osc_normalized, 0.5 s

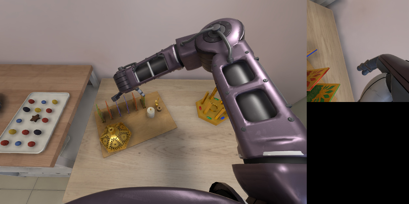R 521 64 163, 18 -39 -90, 92 39 2, 81, tips 13 -11 103, 20 89 104, 6 90 105, -8 34 55, -18 32 50. Base. Head 0 56. Camera 123 -1 627, 56 0 -83, 0 -100 0

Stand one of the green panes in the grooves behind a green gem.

[0.008, -0.014, -0.042, 0.031, 0.230, 0.388, 0.03, 0.001, 0.171, 0.007, -0.001, -0.162, 0.007, -0.001, -0.156, 0.003, 0.000, 0.000, 0.000, 0.000, 0.000, 0.000, 0.000, 0.000, 0.000, 0.000, 0.000]
